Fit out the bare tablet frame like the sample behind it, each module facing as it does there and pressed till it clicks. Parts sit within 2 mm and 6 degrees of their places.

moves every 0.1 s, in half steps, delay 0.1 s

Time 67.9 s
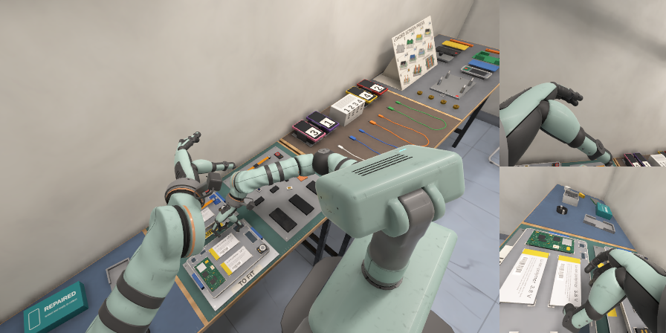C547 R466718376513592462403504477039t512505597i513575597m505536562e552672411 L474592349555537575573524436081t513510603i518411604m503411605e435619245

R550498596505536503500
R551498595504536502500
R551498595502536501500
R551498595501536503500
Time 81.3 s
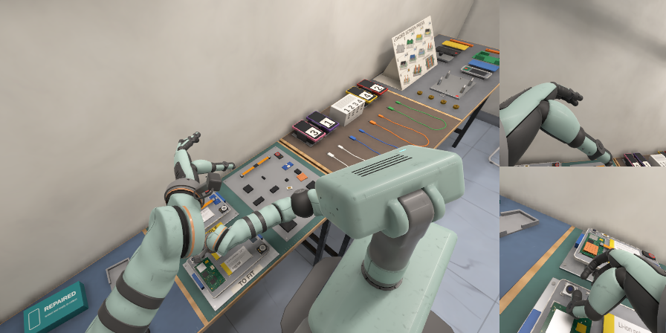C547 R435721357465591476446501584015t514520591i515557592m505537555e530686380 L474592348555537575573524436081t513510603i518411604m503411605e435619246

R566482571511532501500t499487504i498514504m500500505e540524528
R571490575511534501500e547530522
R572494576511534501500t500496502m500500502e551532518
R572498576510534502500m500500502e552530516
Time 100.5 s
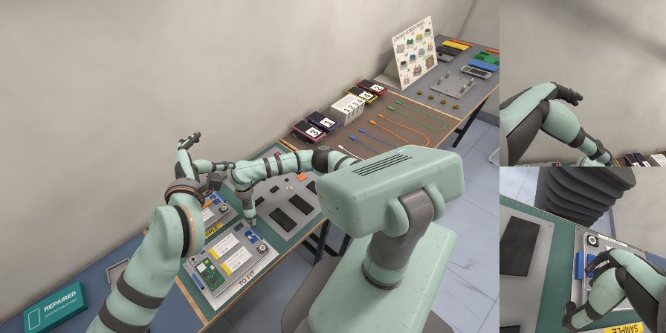C547 R486718393499596528503528404036t513506594i513573595m505537562e555670413 L474592349555537575573524435081t513510603i518411604m503411605e435619246

R506496534498528523500
R508498535498528523500
R507498537496530522500
R505498536494530522500
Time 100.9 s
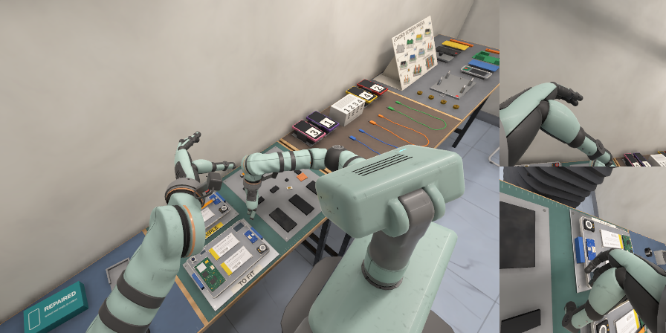C547 R486718400490596528480526405036t513506594i513573595m505537562e564673415 L474592349555537575573524435081t513510603i518411604m503411605e435619246

R506498534492528521500
R507498537492528521500
R505498536490530522500
R505498536488530521500
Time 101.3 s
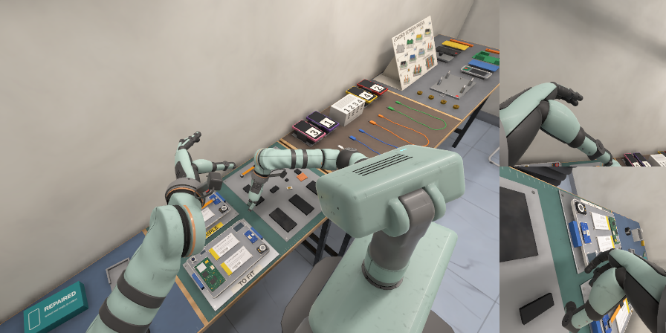C547 R487718409480595525453514413036t513506594i513573595m505537562e578678415 L474592349554537575573524435081t513510603i518411604m503411605e435619246

R506498534489530519500
R505498536487530518500e531526486
R505498536485530517500
R505498536486530516500
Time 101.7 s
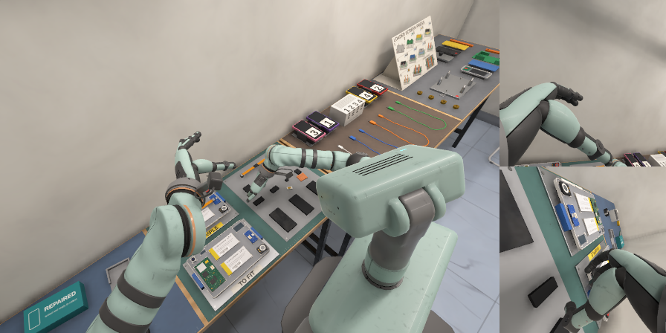C547 R488718417472594521433497426036t513506594i513573595m505537562e585683413 L474592349554537575573524436081t513510603i518411604m503411605e435620246

R505498536486528516500
R505498536482528514500
R505498536481530513500
R505498536481530513500
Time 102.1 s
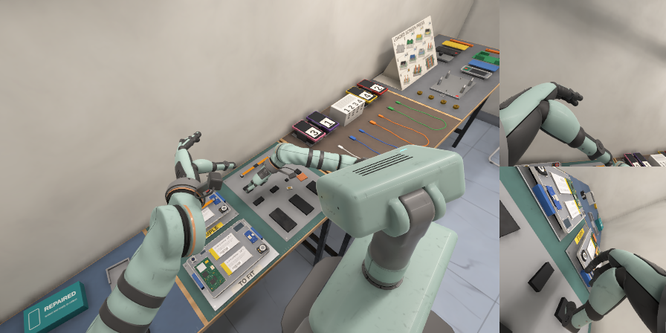C547 R488718426466593516420480444036t513506594i513573595m505537562e590686410 L474592349554537575573524436081t513510603i518411604m503411605e435620246

R505498536481528513500
R504496535480528510500
R505498536479528508500
R505498536479528508500
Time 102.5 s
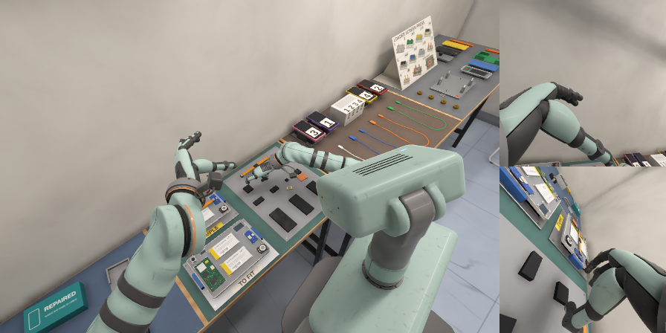C547 R489718434461592509412466467036t513506594i513573595m505537562e591689409 L474592349554537575573524436081t513510603i518411604m503411605e435620246

R504496533477528507500
R504496535475528506500
R504498535476528504500
R504498535476528504500
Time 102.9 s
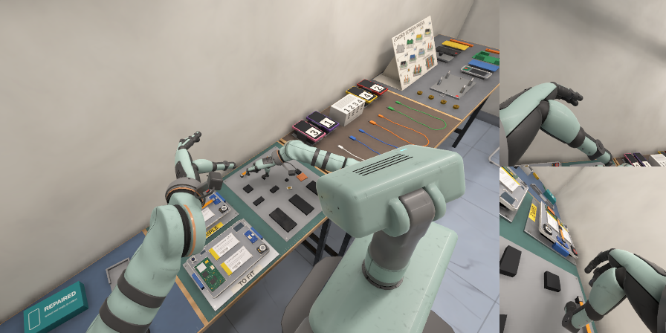C547 R490718441458591501410459490036t513506594i513573595m505537562e591689408 L474592349554537575573524436081t513510603i518411604m503411605e435620246

R505496536474526503500
R504498535475526501500
R504498535474526499500
R504500533474526499500
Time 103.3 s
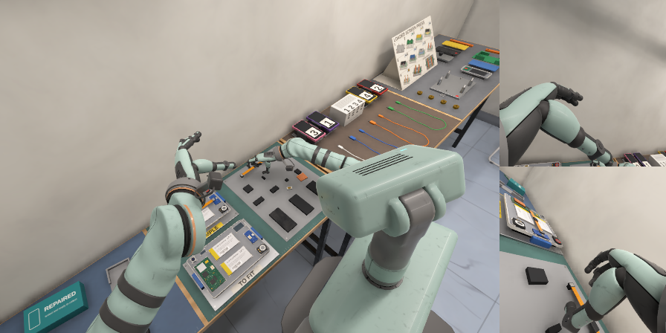C547 R490718449456589492411457517036t513506594i513573595m505537562e590689409 L474592349554537575573524436081t513510603i518411604m503411605e435619246

R504500533474526499500
R504500535473526496500
R504502533474524494500
R504502533474524494500
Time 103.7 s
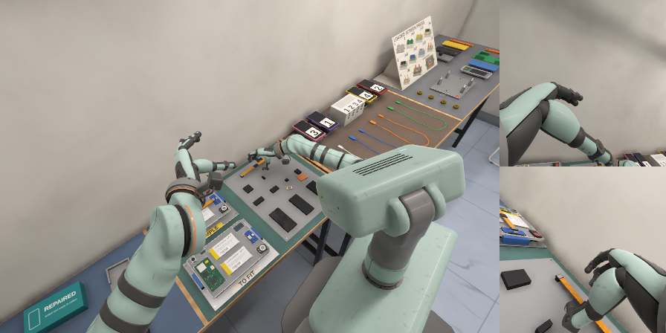C547 R491719456455587482416465542036t513506594i513573595m505537562e588686411 L474592349554537575573524436081t513510603i518411604m503411605e435619246

R504504533472524494500
R503506532472524494500
R502510529475522493500
R504512524477520492500
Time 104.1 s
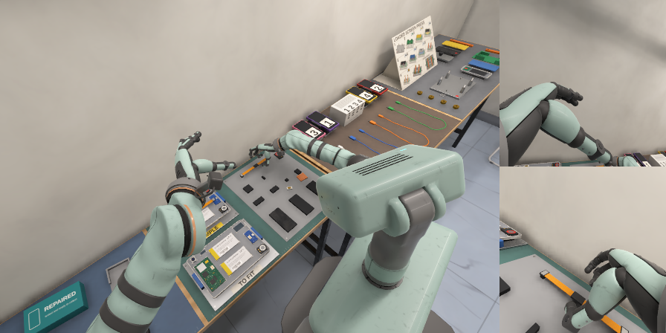C547 R491721464455585472424481563036t513506594i513573595m505537562e583683413 L474592349554537575573524436081t513510603i518411604m503411605e435619246

R503512517479518492500
R502512510483514494500
R502510505487510494500
R502510501493508497500
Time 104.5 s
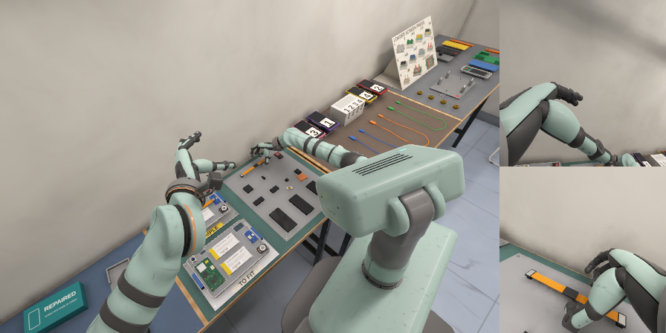C547 R492725468455581463434497575036t513506594i513573595m505537562e577680414 L474592349554537575573524436081t513510603i518411604m503411605e435619246

R500506500496504498500
R501502498
hold
hold
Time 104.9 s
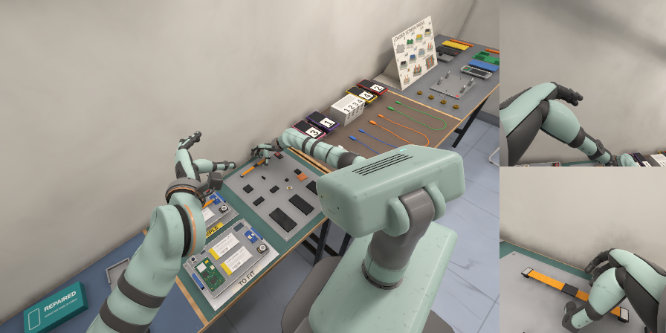C547 R492727468455581462435500576036t513506594i513573595m505537562e575680414 L474592349554537575573524436081t513510603i518411604m503411605e435619246

hold
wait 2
R500496496
hold
hold
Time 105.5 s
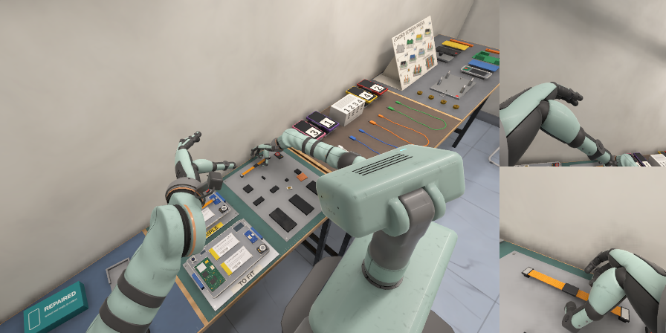C547 R491727468455581462435500576036t513506594i513573595m505537562e576680414 L474592349554537575573524436081t513510603i518411604m503411605e435619246

hold
Rt500505496i500495496
R500496496t501510496i501489496
R500498496t501510497i501489497
R500500496t501508499
R498500495t500503500i500495500
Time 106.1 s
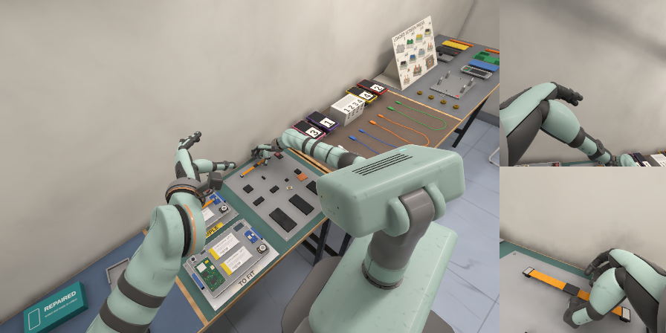C547 R491727468455581462435500576022t514515591i514562591m505537562e576680414 L474592349554537575573524436081t513510603i518411604m503411605e435619246

R496502494i500496500
R496502494
R498502495t500501499
R498502495t500504499
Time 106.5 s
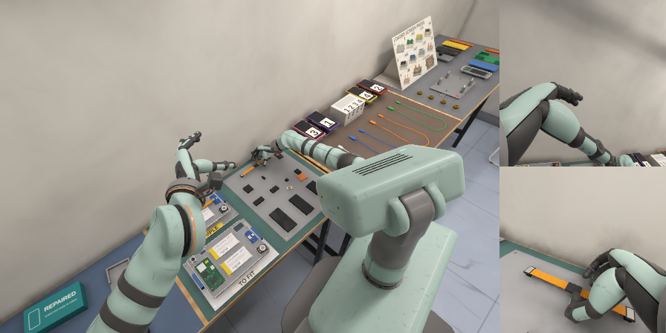C547 R490728467455581462435500576018t514517591i514558591m505537562e575681414 L474592349554537575573524436081t513510603i518411604m503411605e435619246

R498502495t500504499i501495499
R496502494t500501500i500499500
R496504494t500502499i500497499
R496504494t501501500i500502500
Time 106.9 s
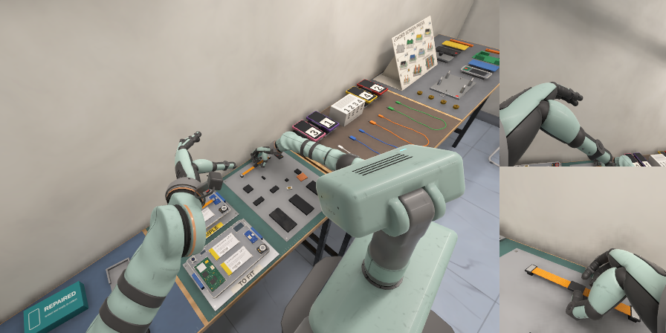C547 R489730466455581462435500576013t514521590i515555591m505537562e574681413 L474592349554537575573524436081t513510603i518411604m503411605e435619246

R498502495
R500500496502500501500t500500501
hold
hold
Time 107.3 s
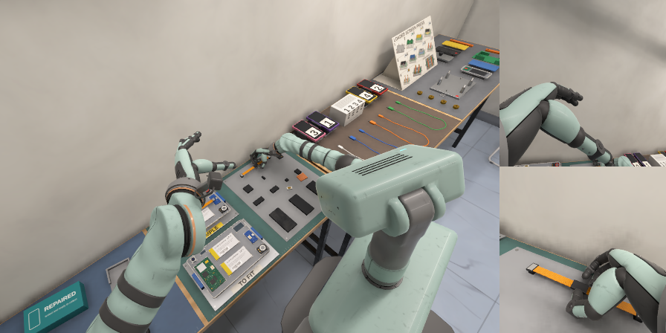C547 R489731466455581462435499576013t514522590i515557591m505537562e574682413 L474592349554537575573524436081t513510603i518411604m503411605e435619246

hold
Rt500505500i500496501
hold
Ri500495500
Ri501495500
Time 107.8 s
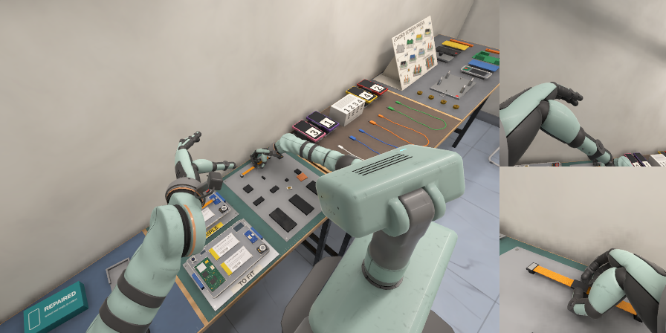C547 R489731466455581463435499576007t514526591i515553592m505537562e574682413 L474592349554537575573524436081t513510603i518411604m503411605e435619246

Ri501495500
Rt501501500i501495500
Ri500499500
Rt500500499i500498499
Rt500502498i500497498m500500497
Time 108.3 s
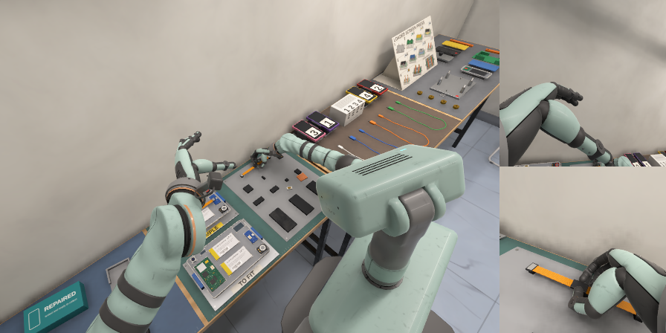C547 R489731466455581463435499576004t515526591i515549592m505537562e574682413 L474592349554537575573524436081t513510603i518411604m503411605e435619246

hold
Rt501504498i501495498
Rt500504499i500496499m500500497
hold
Rm500500497
Ri501497498
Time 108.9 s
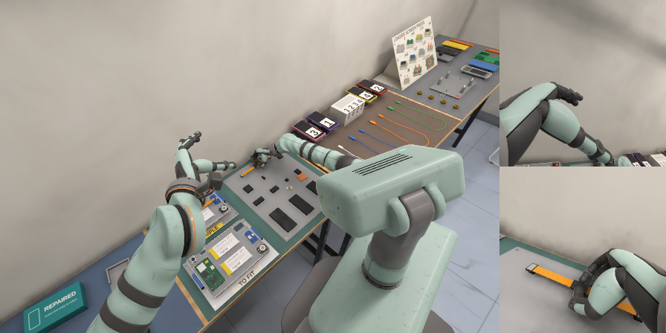C547 R489731466455581463435499576004t515526591i515548592m506537557e574682413 L474592349554537575573524436081t513510603i518411604m503411605e435619246

R500492496
R500486496
R500474491
R498460481
